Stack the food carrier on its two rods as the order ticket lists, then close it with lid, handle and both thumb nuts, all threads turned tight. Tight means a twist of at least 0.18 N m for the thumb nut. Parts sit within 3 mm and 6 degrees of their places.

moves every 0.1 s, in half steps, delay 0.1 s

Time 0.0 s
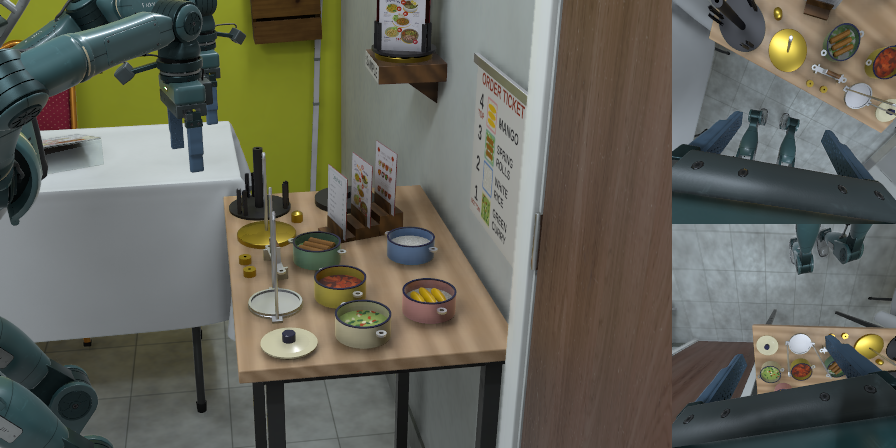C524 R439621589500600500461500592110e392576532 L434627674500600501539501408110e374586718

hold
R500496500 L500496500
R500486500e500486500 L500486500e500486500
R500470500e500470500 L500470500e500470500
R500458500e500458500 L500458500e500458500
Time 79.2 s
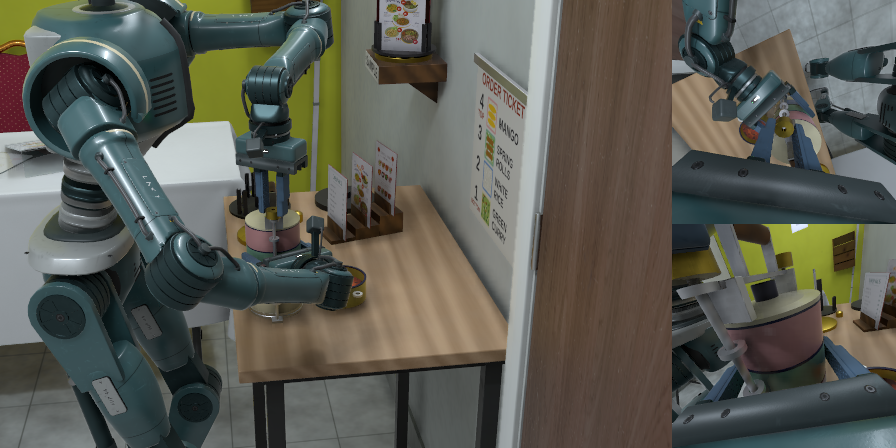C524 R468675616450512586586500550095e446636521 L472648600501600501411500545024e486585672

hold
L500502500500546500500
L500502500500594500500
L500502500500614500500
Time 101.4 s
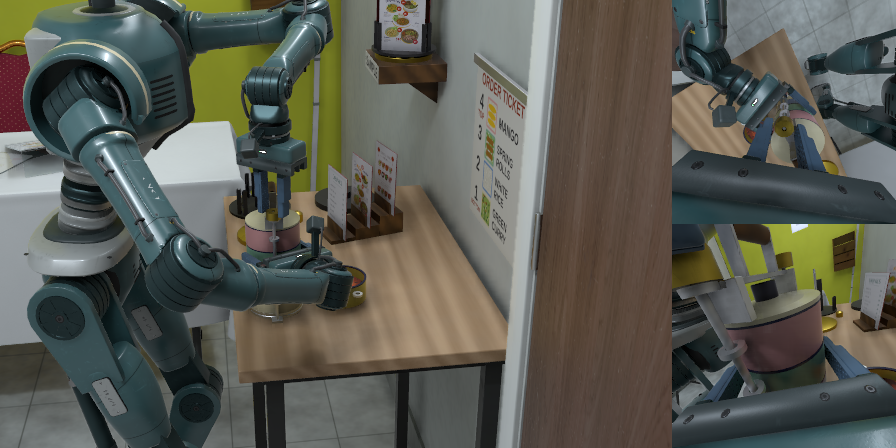C524 R468675616450512586586500550095e446637521 L472648600501600501414501550031e486583672

hold
L500500500500500500489
hold
hold
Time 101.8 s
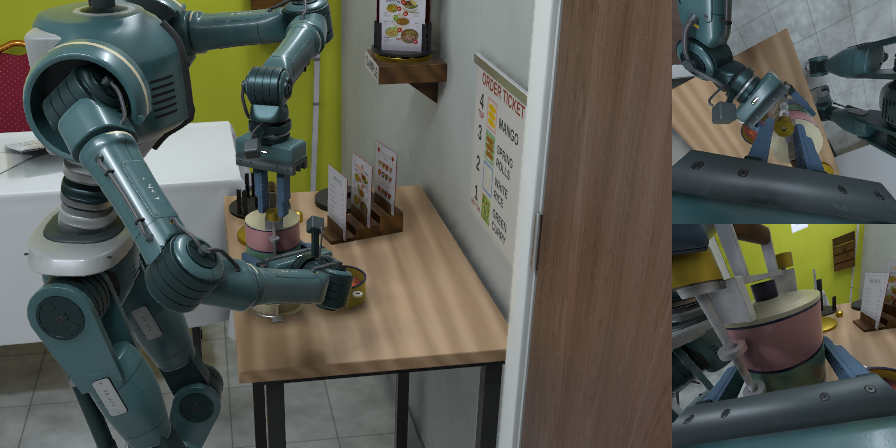C524 R468675616450512586586500550095e446637521 L472648600501600501413500549028e486583672

hold
L500500500500508500500
L500500500500548500492
L500500500500590500500
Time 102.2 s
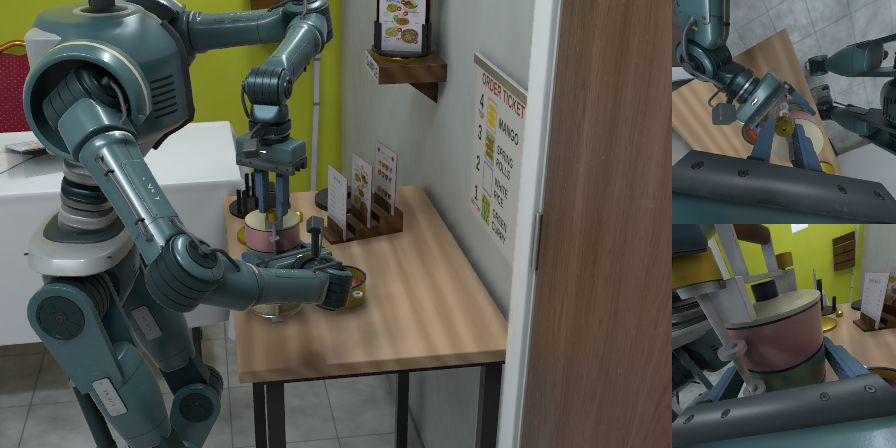C524 R468675616450512586586500550095e446637521 L472648600501600501416500554025e486583672

L500500500500610500500
L500500500500614500500
L500500500500614500500
L500500500500614500500
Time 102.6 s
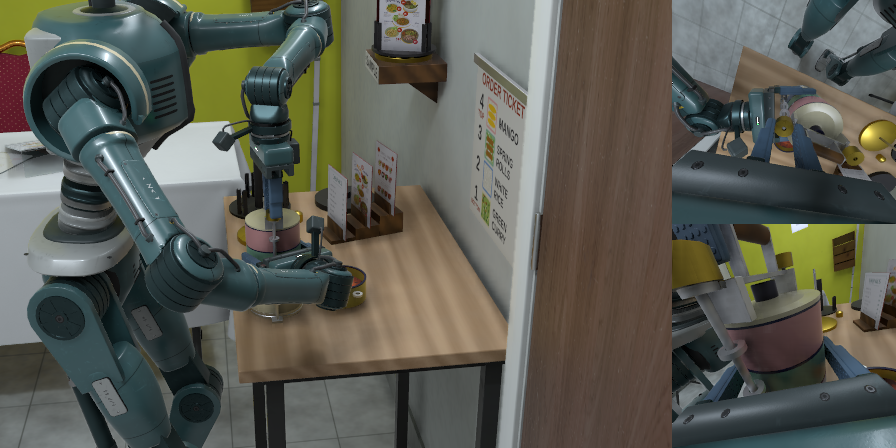C524 R468675616450512586586500550095e446637521 L472648600501600501469500595025e486585672

L500500500500614500500
L500500500500614500500
L500500500500616500500
L500500500502616499500
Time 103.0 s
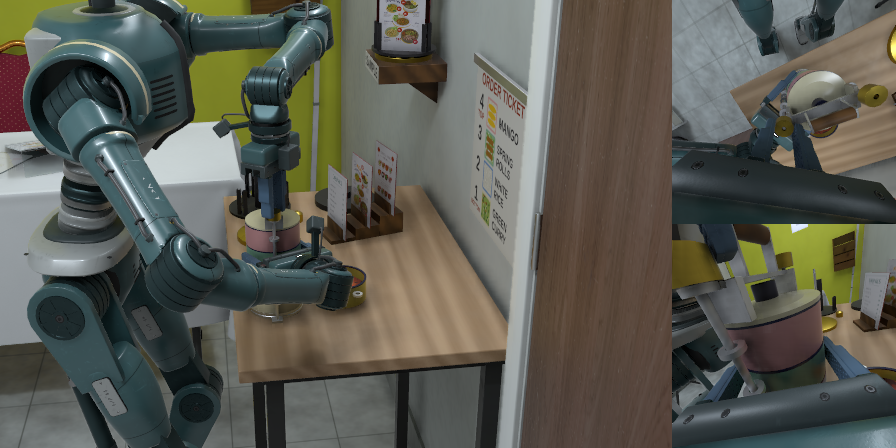C524 R468675616450512586586500550095e446637521 L472648599501600501558499581025e486586672

L500500500502614499500
L500500500502614499500
L500502500502616499500
L500502500502614499500
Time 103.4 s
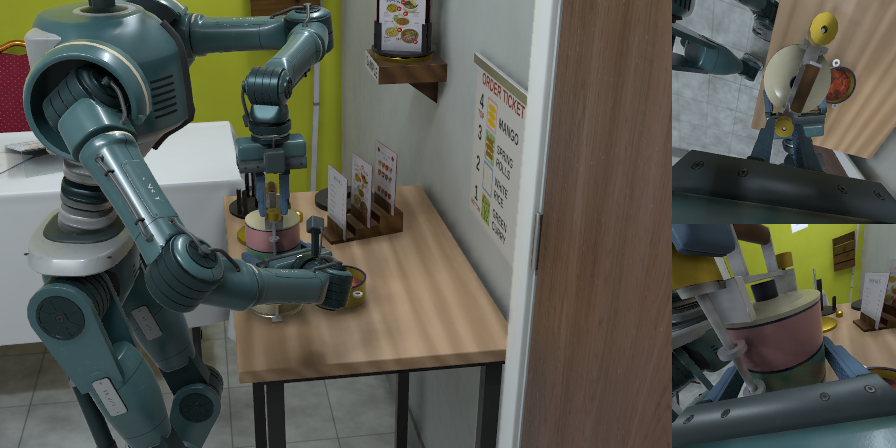C524 R468675616450512586586500550095e446637521 L472648599501600501599499511025e486588672

L500502500502614499500
L500502500502614499500
L500502500500616500500
L500502500500616500500
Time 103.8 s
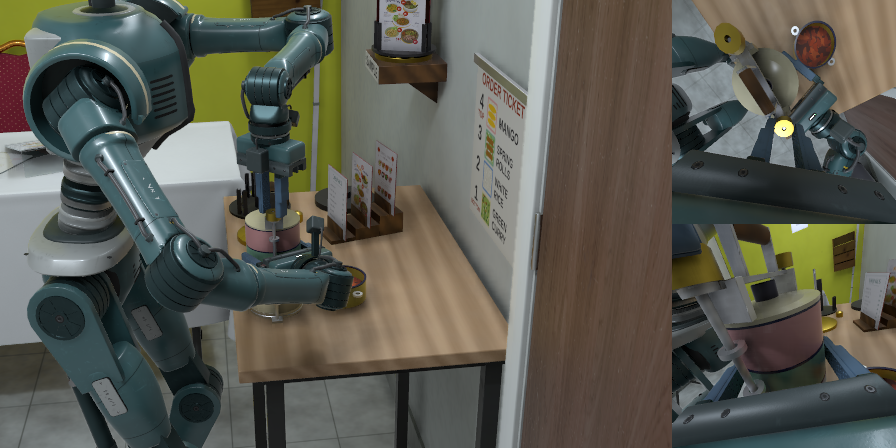C524 R468675616450512586586500550095e446637521 L472648599501600501575500434025e486588672

L500502500500616500500
L500502500500616500500
L500502500500616500500
L500502500500616500500
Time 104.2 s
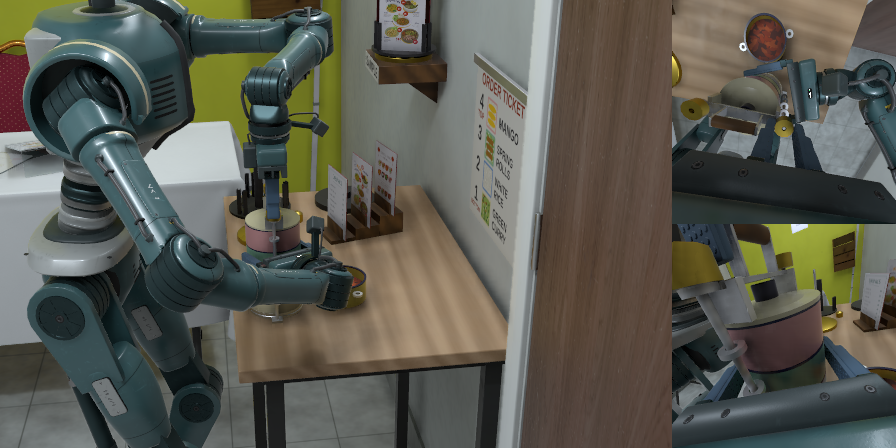C524 R468675616450512586586500550095e446637521 L472648600501600501501501400025e486589672

L500502500500616500500
L500502500500616500500
L500502500500616500500
L500502500500618500500
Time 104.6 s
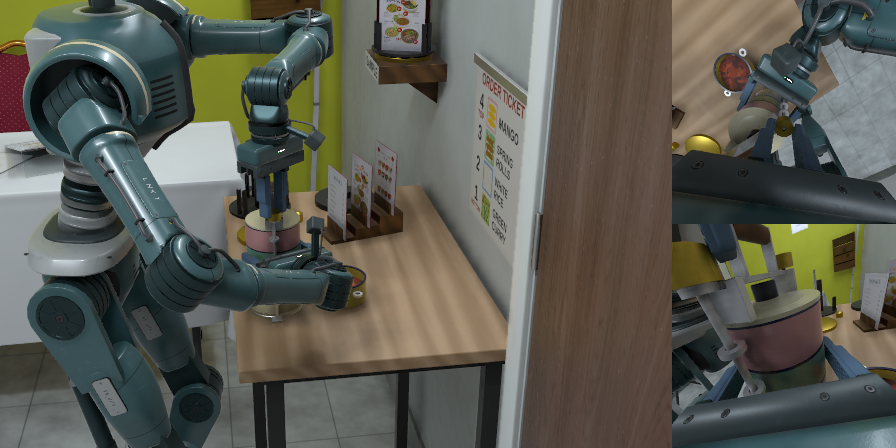C524 R468675616450512586586500550095e446637521 L472648600501600501427501432025e487590672

L500502500500616500500
L500502500500610500500
L500502500500572500500
hold
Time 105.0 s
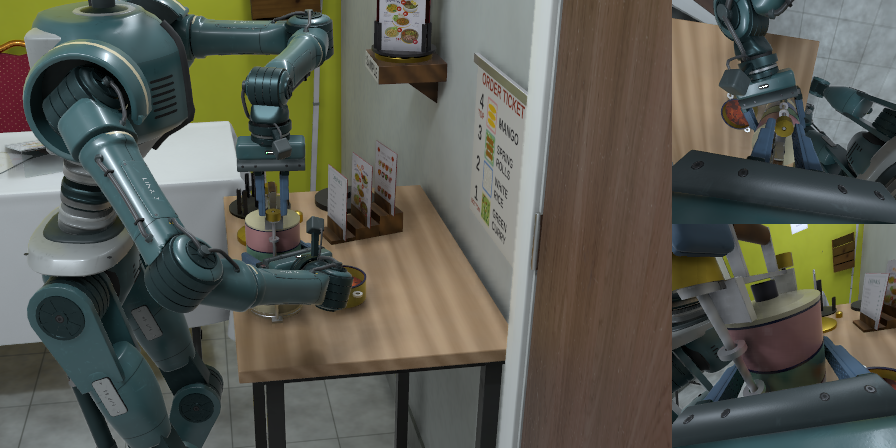C524 R468675616450512586587499550095e446637521 L472648600501600501400501503025e487590673

L500502500499508498500
hold
hold
L502502499502502499510
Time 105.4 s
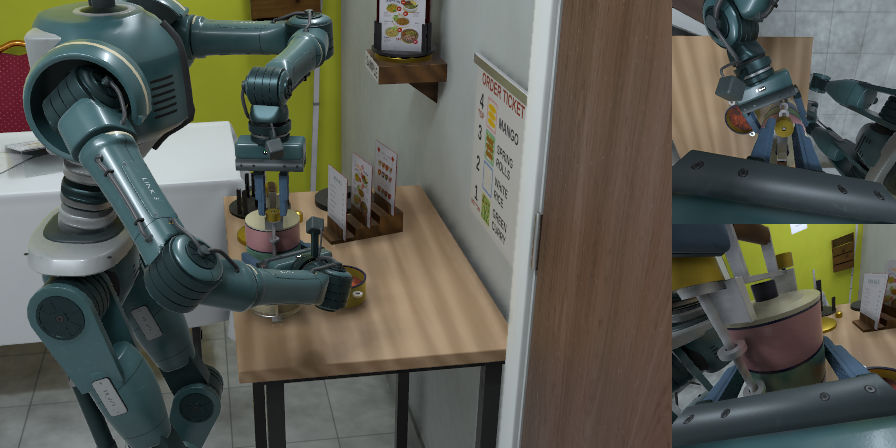C524 R468675616450512586587499550095e446637521 L472648600501600501400501508025e487591673

L502502499502502499506
hold
L500500500
L498498501500492500500
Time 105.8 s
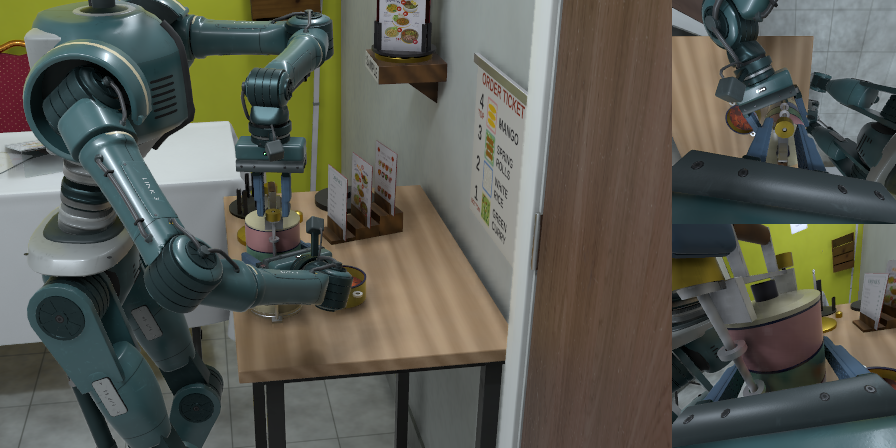C524 R468675616450512586587499550095e446637521 L472649599501600501400501509031e487590672

L500498500498454501500
L500498500497412499500
L500498500499390498500
L500498500500386500500
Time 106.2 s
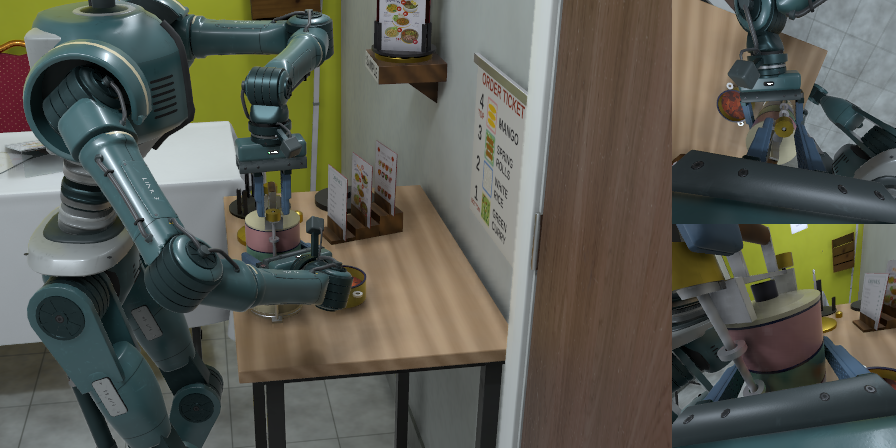C524 R468675616450512586587499550095e446637521 L472648600501600501406502467031e487590673

L500498500500386500500
L500498500500386500500
L500500500500386500500
L500500500498386501500
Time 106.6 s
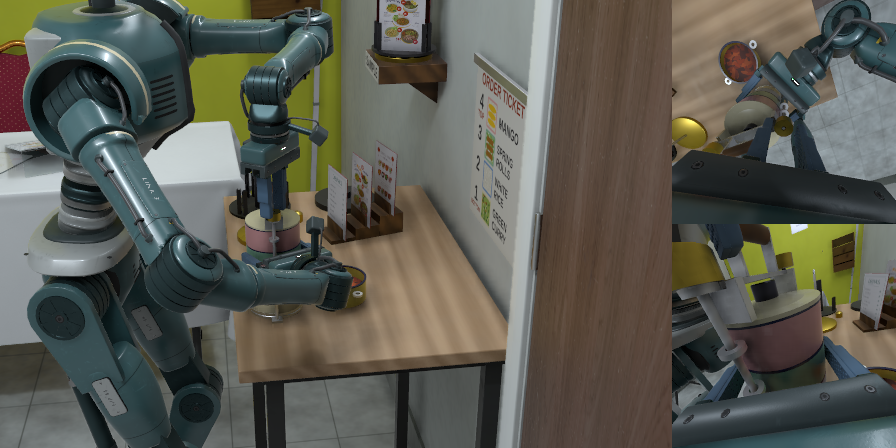C524 R468675616450512586587499550095e446637521 L472648599502600501461502408031e486589672

L500500500498386501500
L500500500500386500500
L500500500500386500500
L500500500500386500500
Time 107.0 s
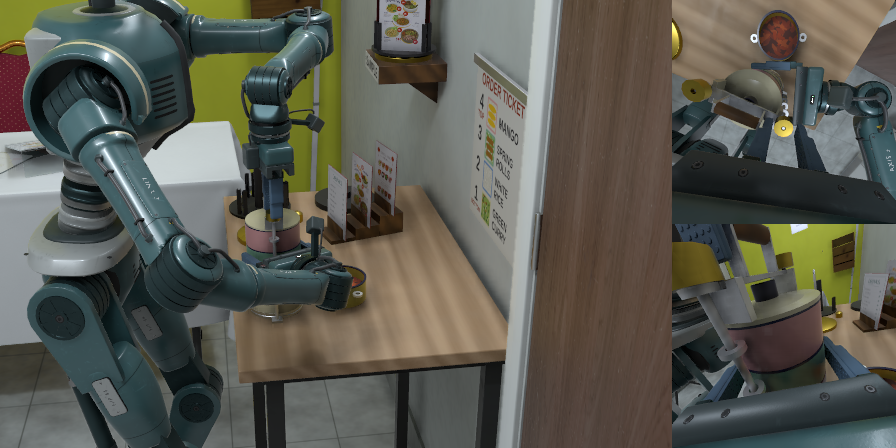C524 R468675616450512586587499550095e446637521 L472648599501600501542501409031e486589672

L500500500500386500500
L500500500499384498500
L500500500499384498500e499488498
L501500502500384500500
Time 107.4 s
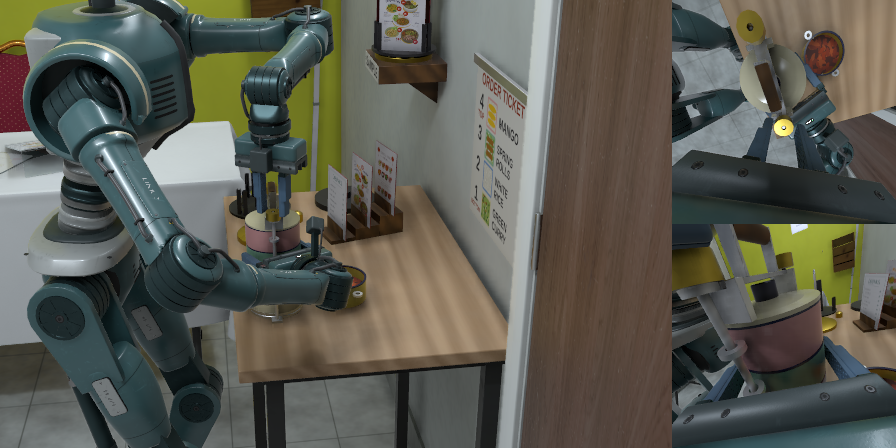C524 R468675616450512586587499550095e446637521 L472648599502600501596499471031e486588672

L500500500500386500500
L500500500500386500500
L498498501500386500500
L500498500499384498500
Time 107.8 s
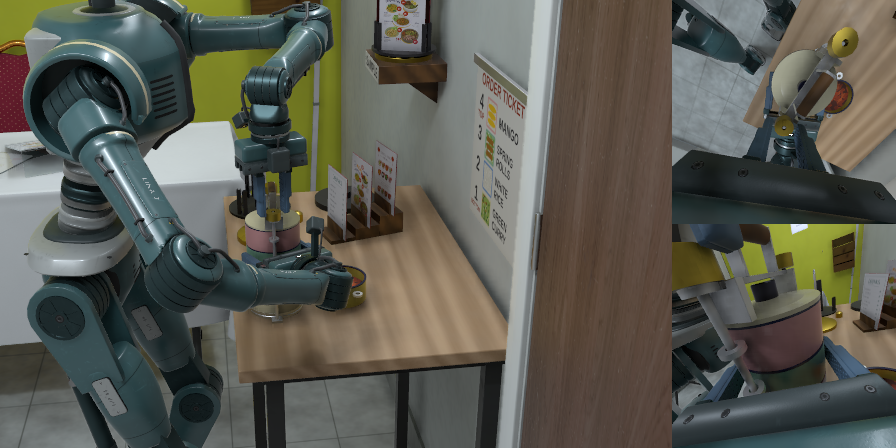C524 R468675616450512586586499550095e446637521 L472648599501600501586498551031e486587672

L500500500499386498500
L500500500500386500500
L500500500498386501500
L500500500500386500500
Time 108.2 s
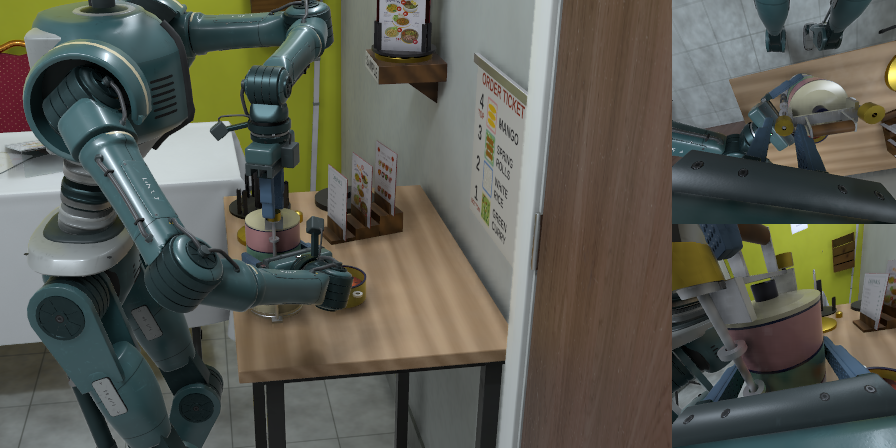C524 R468675616450512586586499550095e446637521 L472648599501600501520499598031e486585672

L500502500500384500500
L500502500500386500500
L501502502500386500500
L498502501500394500500
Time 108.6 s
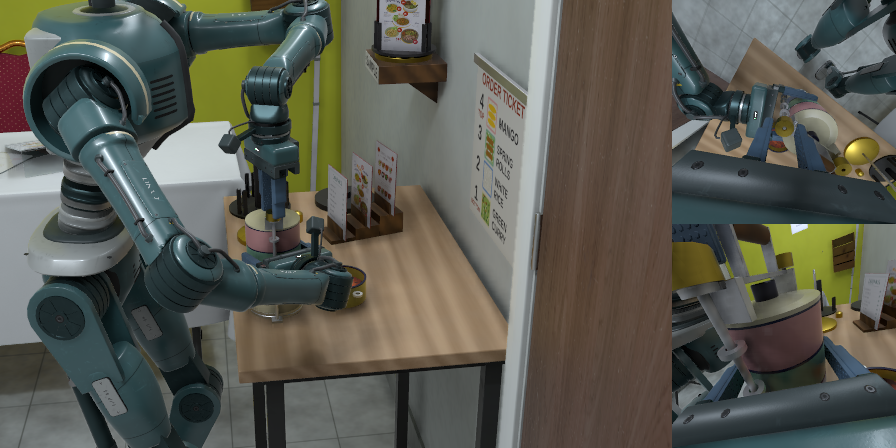C524 R468675616450512586586499550095e446637521 L472648599501600501441500580031e486584672

L500500500500432500500
L500500500500474500500
hold
hold
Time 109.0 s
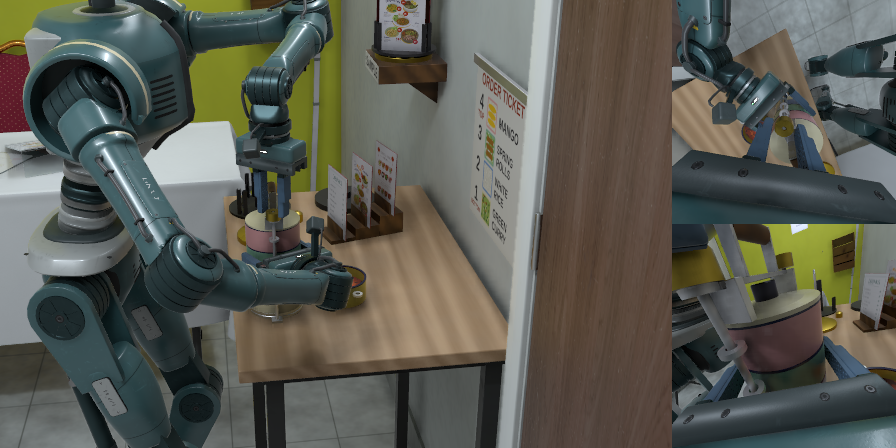C524 R468675616450512586586499550095e446637521 L472648599501600501413500550031e486583672

L500500500500500500489
hold
hold
hold
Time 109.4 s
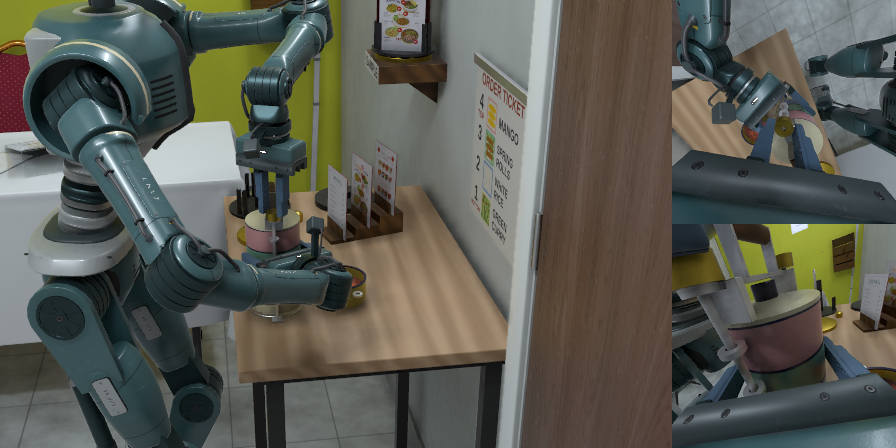C524 R468675616450512586586499550095e446637521 L472648600501600501413500550025e486583672

L500500500500508500500
L500500500500546500492
L500500500500588500500
L500500500500610500500
L500500500500614500500
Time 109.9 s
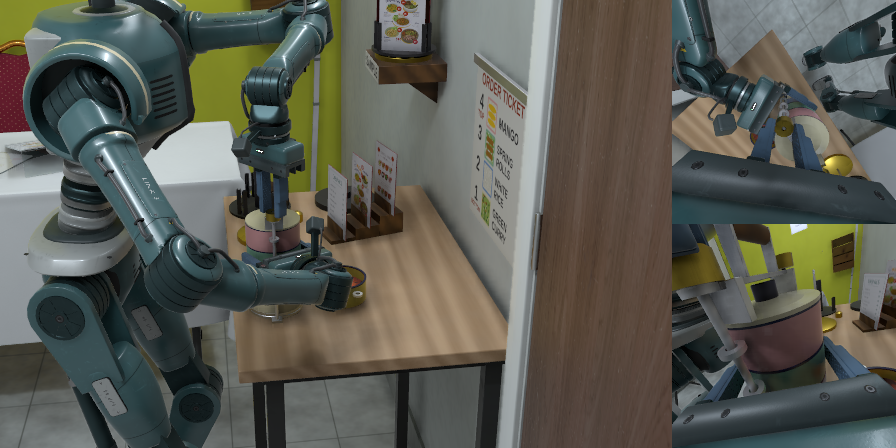C524 R468675616450512586587499550095e446637521 L472648600501600501432500574025e486584672

L500500500500616500500
L500500500500616500500
L500500500500616500500
L500500500500616500500
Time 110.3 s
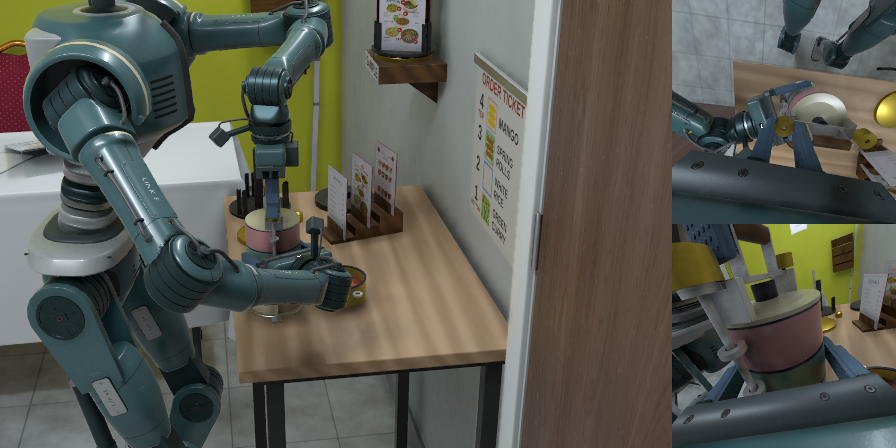C524 R468675616451512586587499550095e446637521 L472648600501600501507498600025e486585672

L500500500500616500500
L500500500500616500500
L500500500500616500500
L501500502500616500490
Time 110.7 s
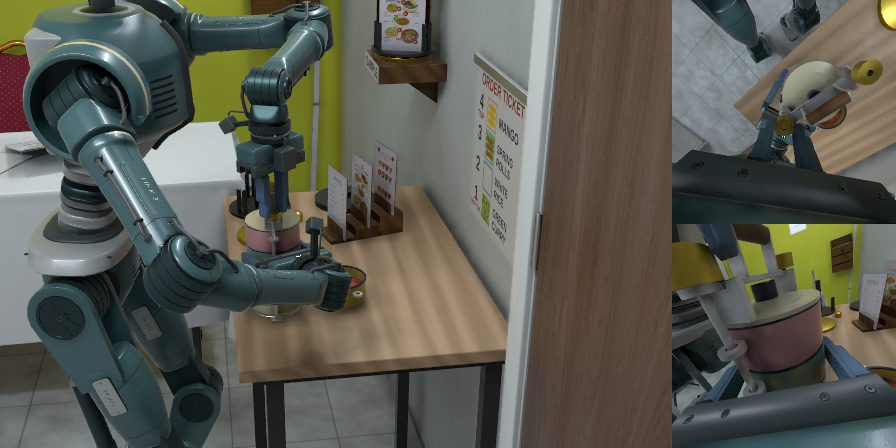C524 R468675616451512586587499549095e446637521 L472648599501600501577498564026e486587672

L501502502500616500490
L501502502502616499490
L501502502502616499500
L503502501500616500500
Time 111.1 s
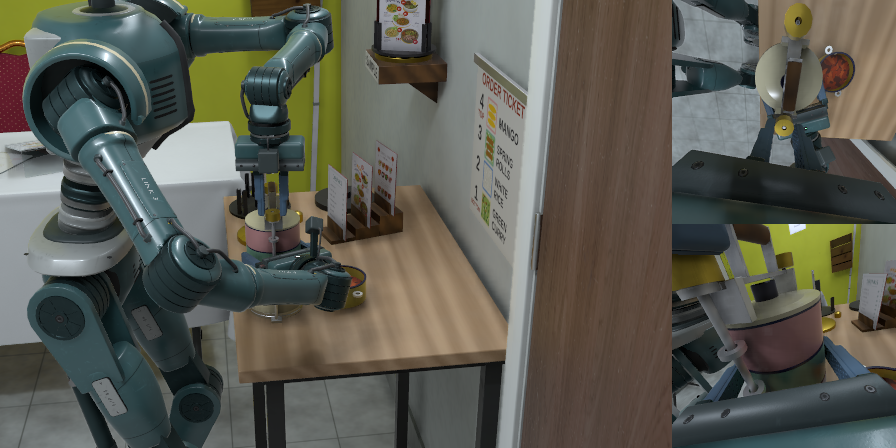C524 R468675616451512586587499549095e446637521 L472648599501600501599499487025e486588672

L503502501500618500500
L503502501502618499500
L503502501501616497500
L502500499499618498500
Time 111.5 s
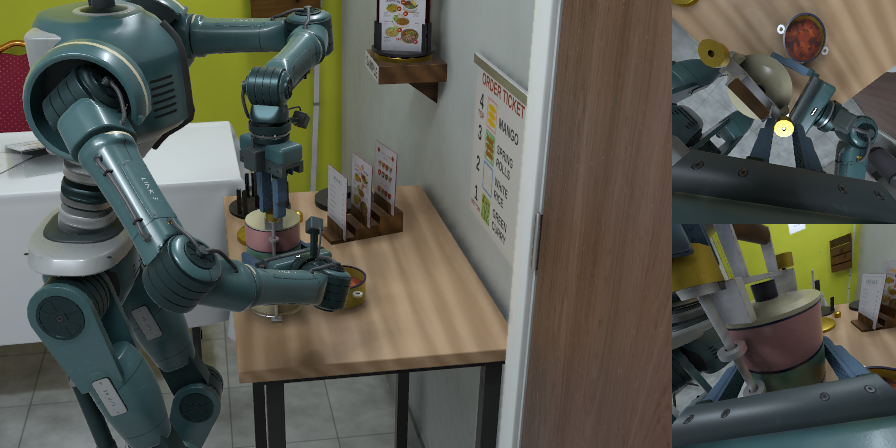C524 R468675616452512587587499549095e445637521 L472648600501600501559501420026e486589672

L502500499500616500500
L499500498500618500500
L499500498500618500500
L500502500500616500500
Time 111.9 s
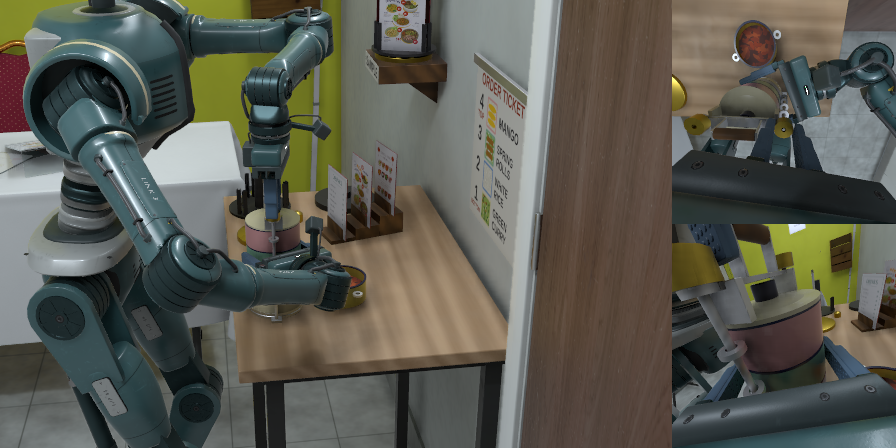C524 R468675616452512587587499549095e445637521 L472648600501600501482502402025e487589672

L500502500500616500500
L500502500500612500500
L500502500500596500500
L501500502500574500500
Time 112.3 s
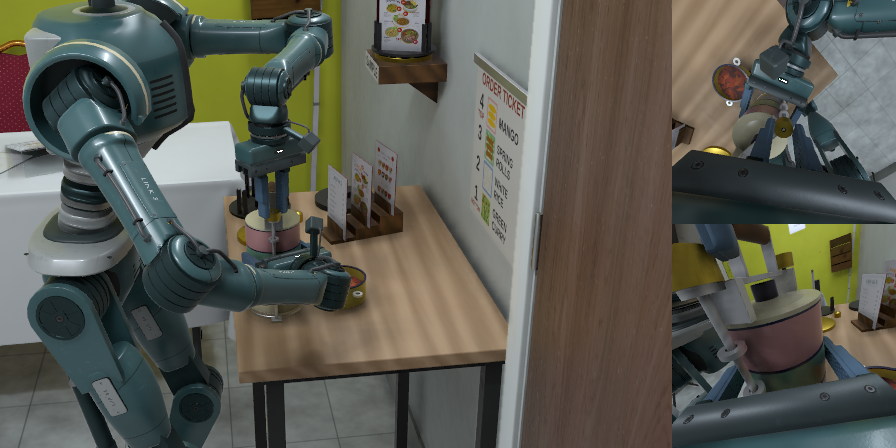C524 R468675616452512587587499549095e445637521 L472648599502600501417502445026e487590672

L501500502500548500500
L501502502502532499500
L501502502502518499500
hold
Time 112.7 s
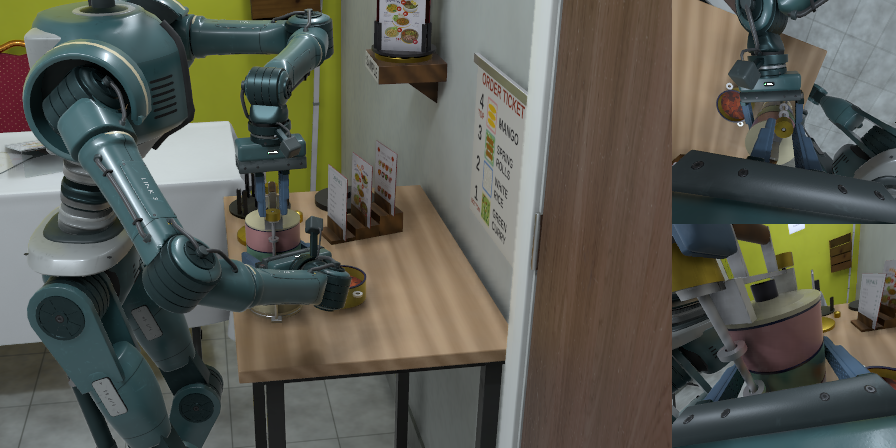C524 R468675616452512587587499549095e445637520 L472648599501600500402501479025e487590673

hold
L503500501500524500500
L503500501500544500500
L502500499500542500500
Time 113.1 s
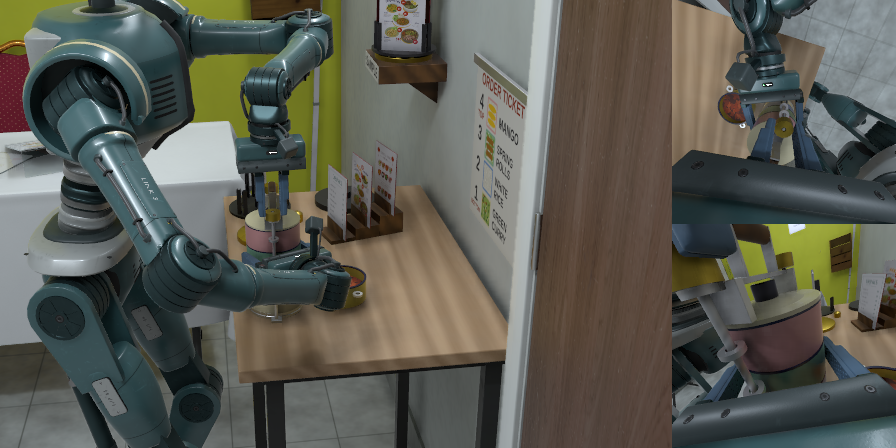C524 R468675616452512587587499549095e446637521 L472648600501600501401501486025e487590673

L500502500502530499500
L501500502502516499500
hold
L500500500500504500500
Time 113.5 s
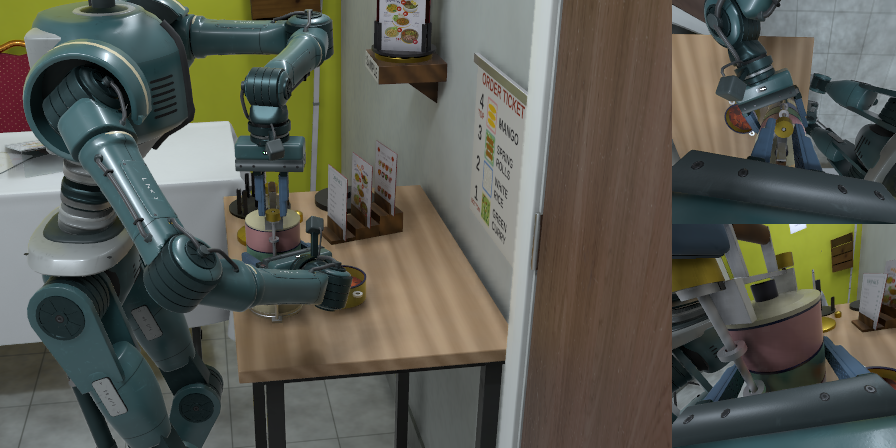C524 R468675616451512586587499549095e446637521 L472648599501600501400501507024e487590672

L500500500500504500504
hold
L500500500500502500510
L500500500500502500507
hold
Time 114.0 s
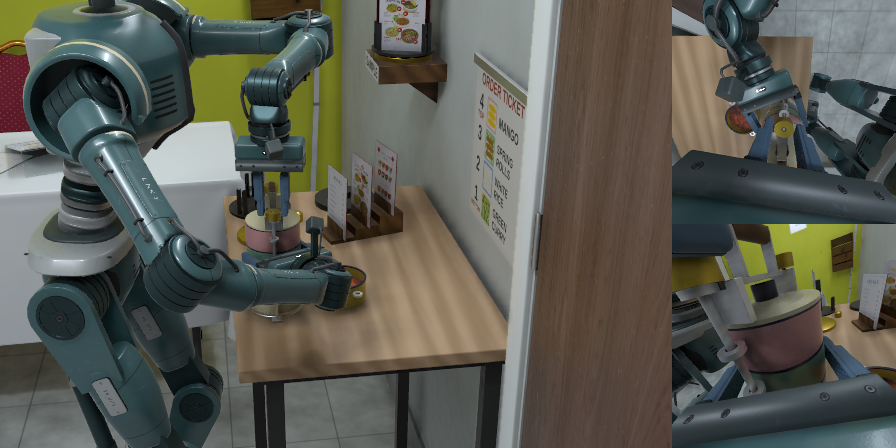C524 R468675616451512586587499549095e446637521 L472648599501600501400501508029e487590672

L500500500
hold
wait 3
L500476500
L501452502500498500500
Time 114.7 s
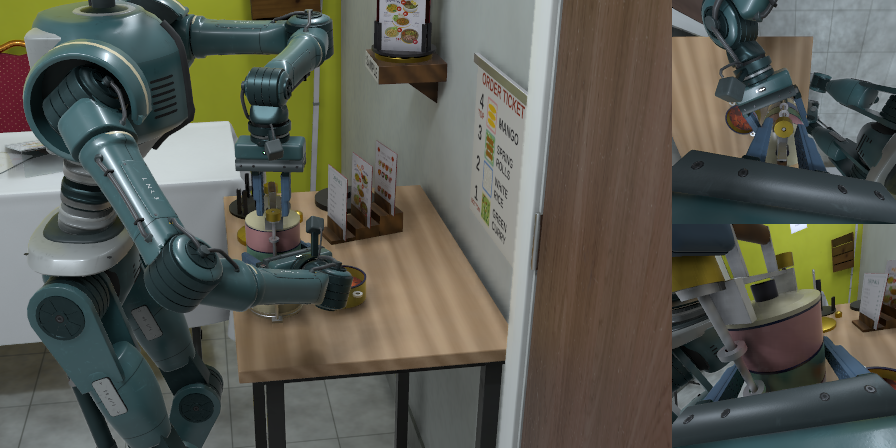C524 R468675616451512586587499550095e446637521 L472648600501600501400501509031e487590672

L499438510500488500500
L498438523500476500500
L496452543500468500500
L494470558500464500500
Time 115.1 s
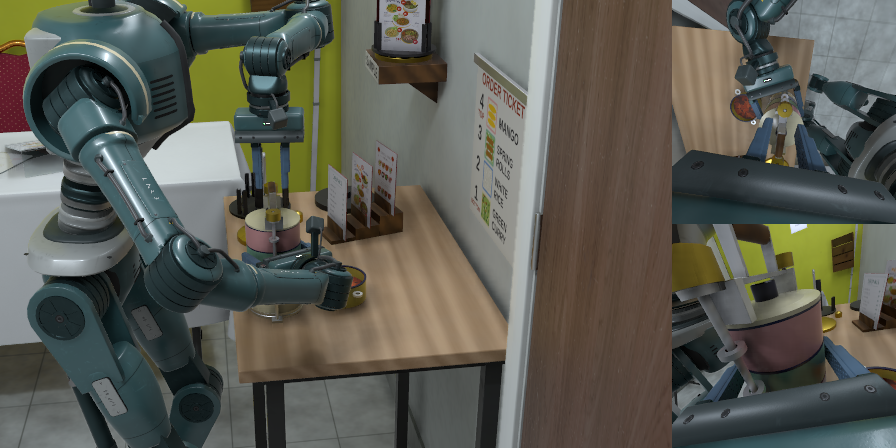C524 R468675616451512586587499550095e446637521 L472636603501600501400501497031e486584675

L494486565500462500500
L494494565500460500500
L494500563500460500500
L495504560501462502500
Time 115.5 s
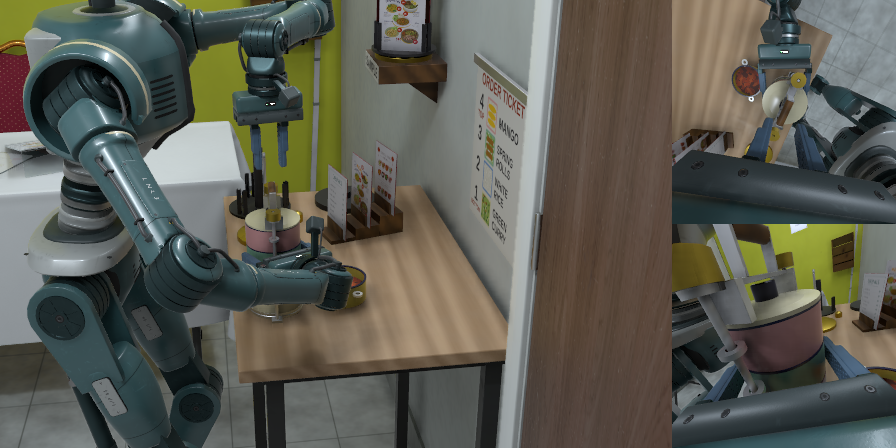C524 R468675616451512586587499550095e446637521 L471633616502600500405502469031e487582687

L495516555501462502500e494500554
L496532547500464500500
L498550527500472500500
L499562510500484500500
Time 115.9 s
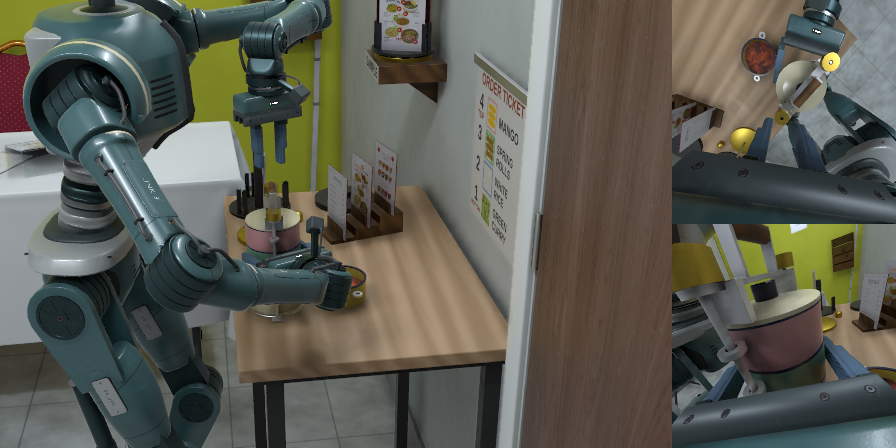C524 R468675616451512586587499550095e446637521 L470636626502600500415502447031e485582699

L499556503
L499540503500492500500
L500520500500456500500
L502506499500416500500
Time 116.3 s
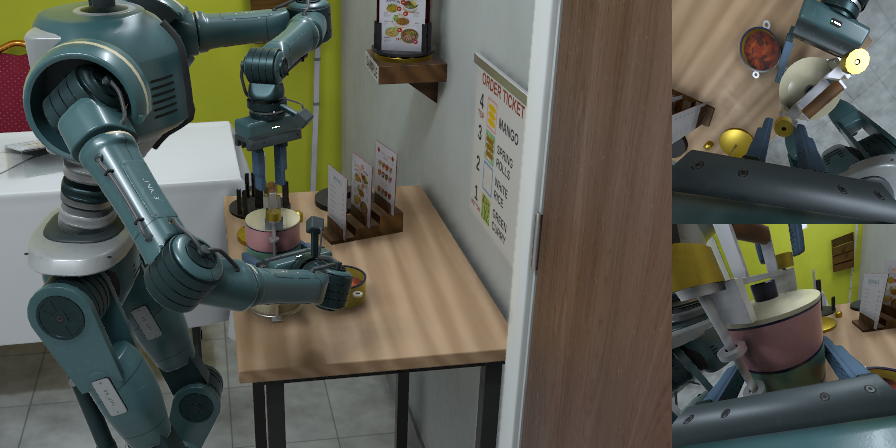C524 R468675616451512586587499550095e446637521 L470648628501600501423501436031e486588701

L500500500500396500500
L500498500500392500500e500490500
L500498500500394500500
L500498500500394500500
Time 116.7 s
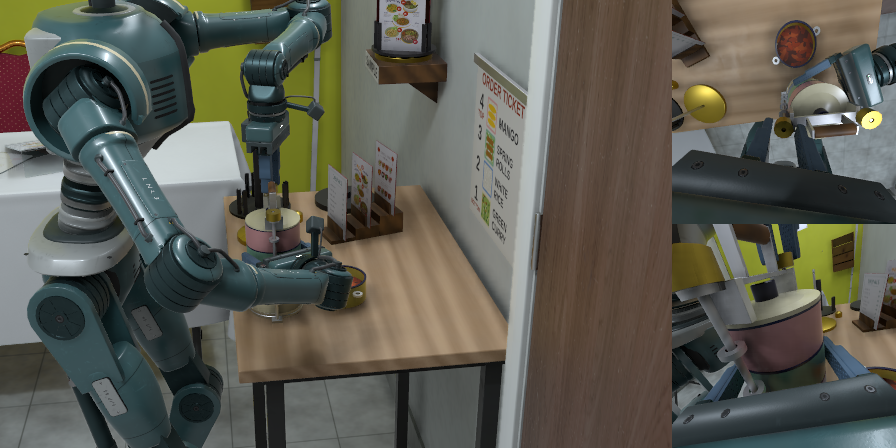C524 R468675616451512586587499550095e446637521 L470648628502600501486501401031e486588700

L500500500498392501500
L500500500497392499500
L500500500500394500500
L500500500500394500500
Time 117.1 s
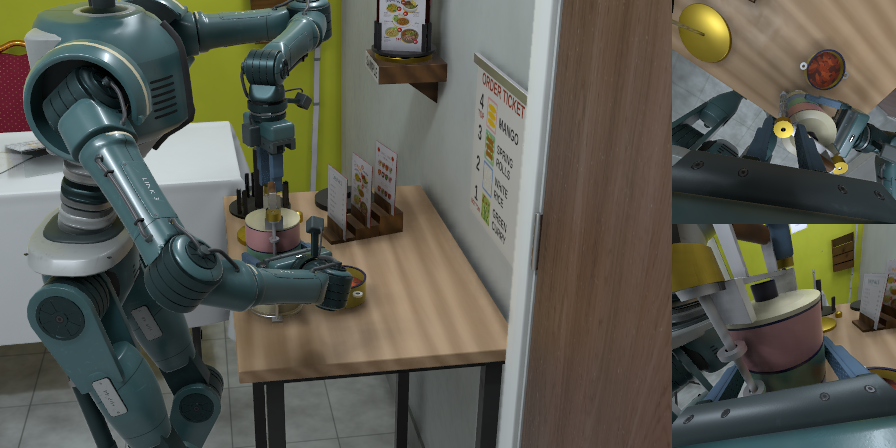C524 R468675616451512586587499550095e446637521 L470648628502600501560500420031e486588700

L500500500500392500500
L500500500500392500500
L500500500500392500500
L500500500499394498500e500494500
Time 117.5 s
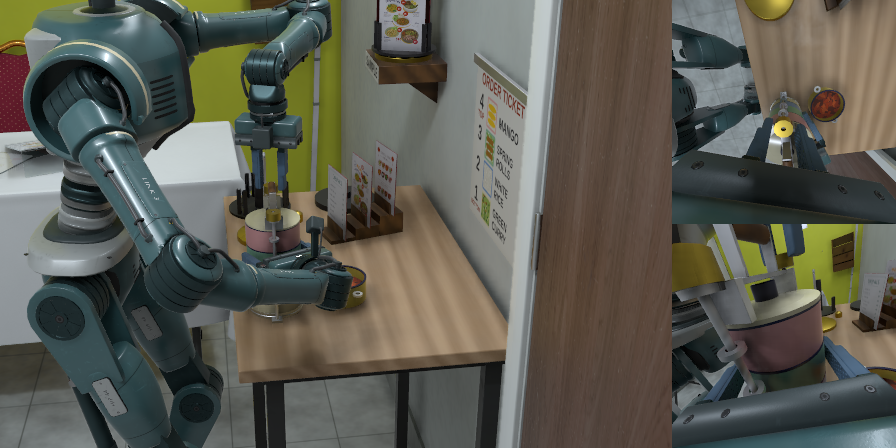C524 R468675616451512586587499550095e446637521 L470648628501600501599499486031e486588700

L500500500499392498500
L500500500498392501500
L499502498498394501500e499492498
L500500500500392500500
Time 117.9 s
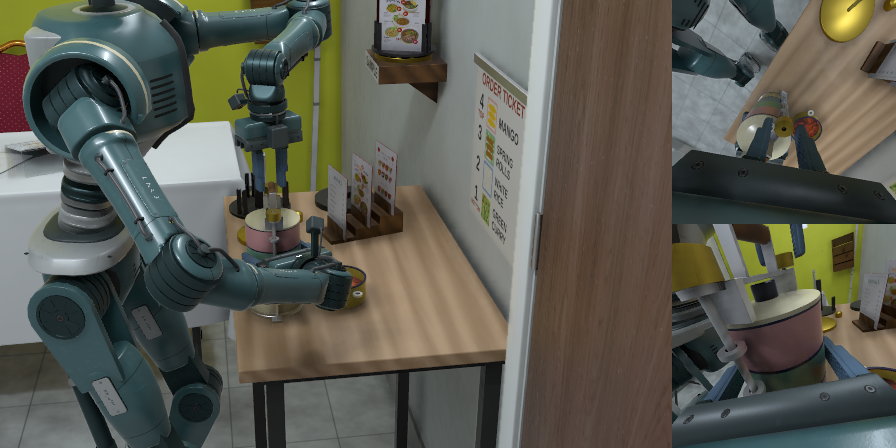C524 R468675616451512586587499550095e446636521 L470648628501600501580499560031e486587700

L500498500500392500500
L500500500500392500500
L500500500500394500500
L500500500500392500500
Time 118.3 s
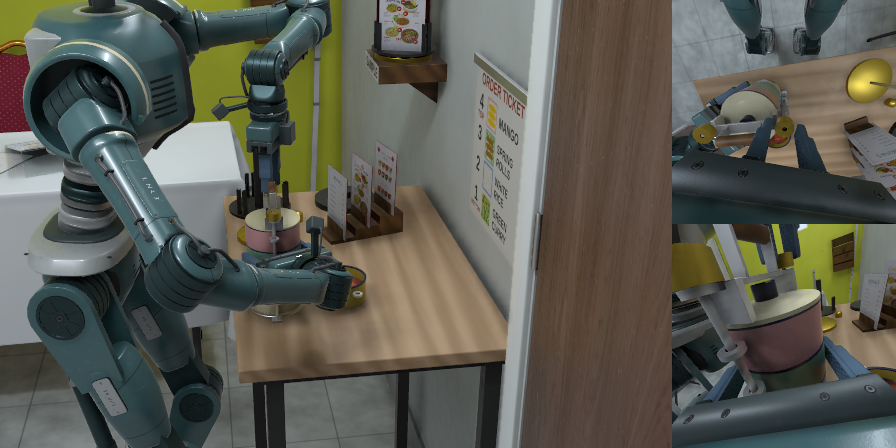C524 R468675616451512586587499550095e446637521 L470648628501600501514499599031e486586700

L500500500500392500500
L500502500500392500500
L500502500500392500500
L500502500499398498500
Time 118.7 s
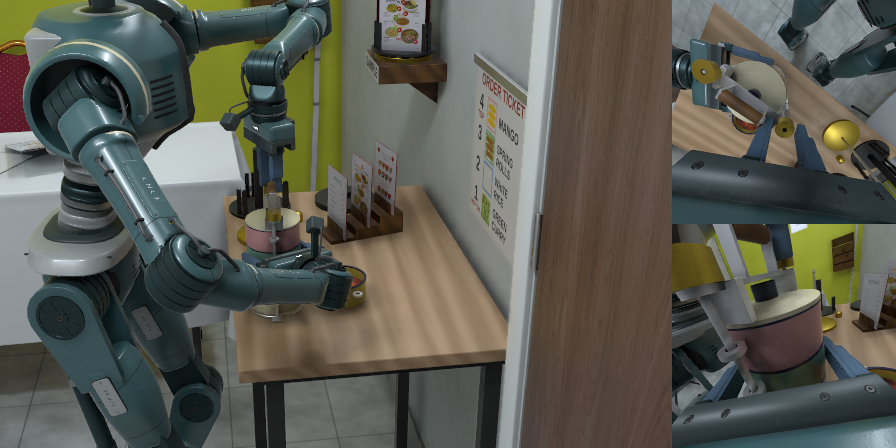C524 R468675616451512586587499550095e446637521 L470648628501600501440500580031e486586700

L500500500500436500500
L498500501500476500500
hold
L500500500
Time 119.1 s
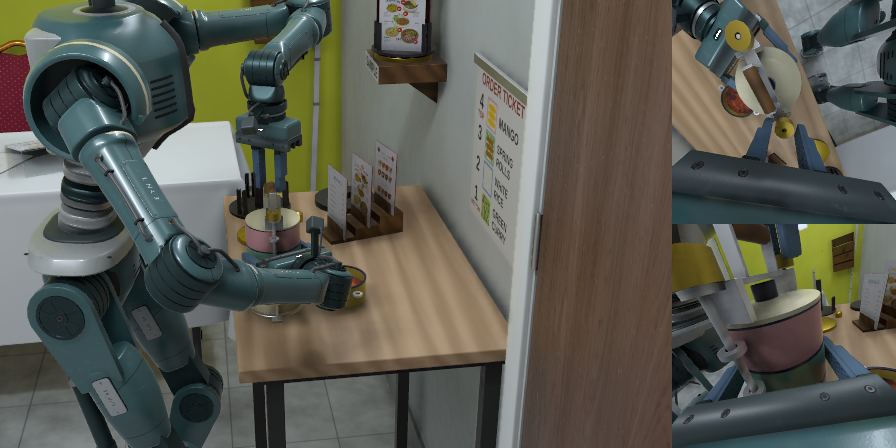C524 R468675616450512586587499550095e446637521 L470648628502600501414501551031e486586700

L500500500500502500488
hold
L500500500500500500500
hold
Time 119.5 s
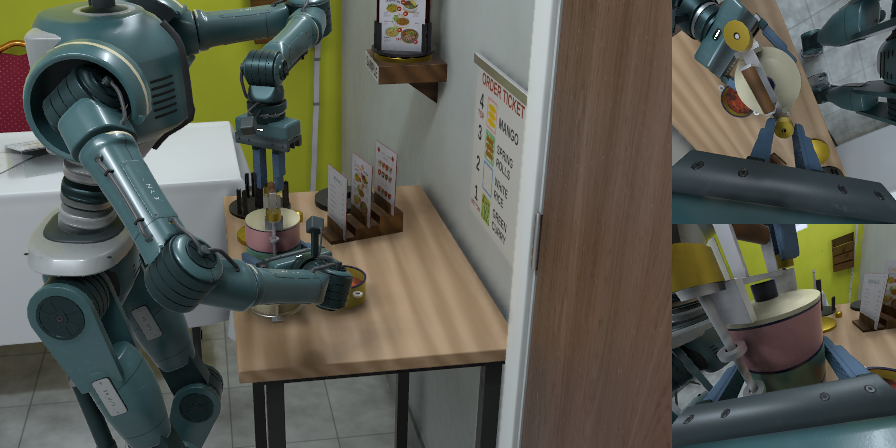C524 R468675616450512586587499550095e446637521 L470648628502600501415501552025e486586700

L500500500500508500500
L500500500500546500492
L502502499500588500500
L502502499500610500500e500500500
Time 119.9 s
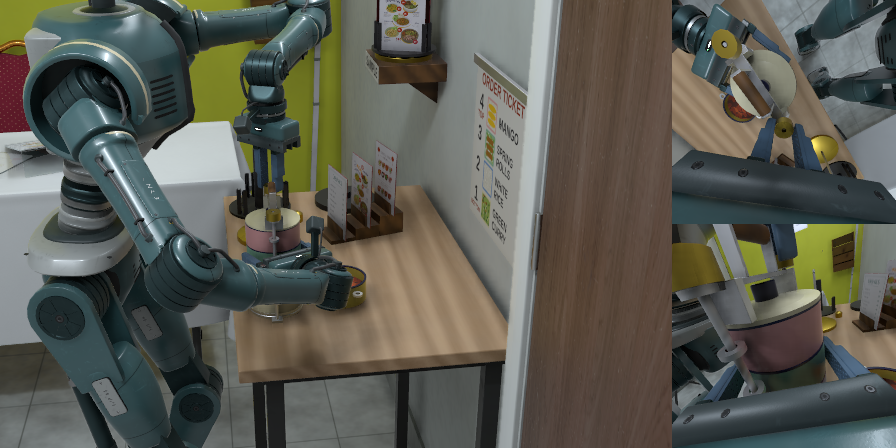C524 R468675616450512586587499550095e446637521 L469648628502600501428501570025e486586700

L502502499500614500500
L502502499500614500500
L502502499502614499500
L502502499502614499500
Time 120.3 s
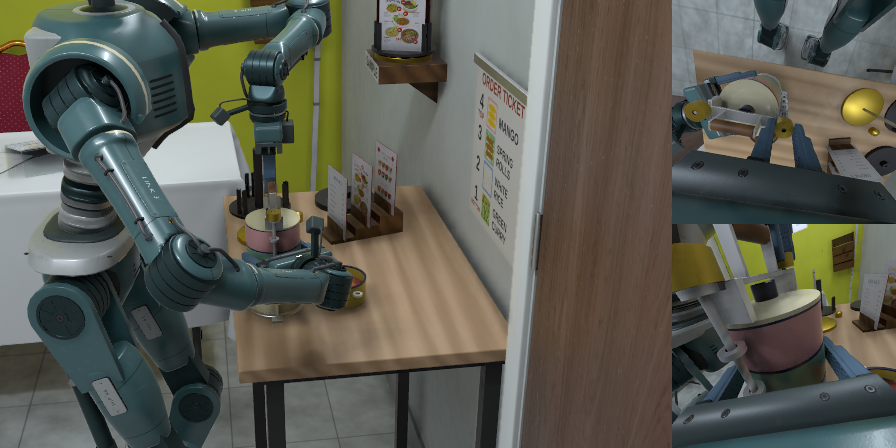C524 R468675616450512586587499550095e446636521 L469648628501600500503500600025e486586700

L502502499502614499500
L502502499502614499500
L502502499502614499500e501498497
L502502499502616499500
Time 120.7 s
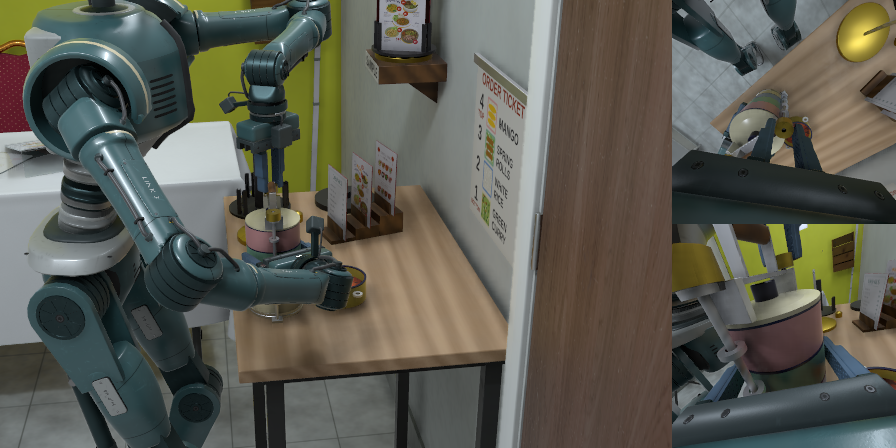C524 R468675616450512586587499550095e446636521 L469648628501600500576499565025e486587701

L502502499502616499500
L501502497501614497500
L501502497501614497500
L501502497499614498500
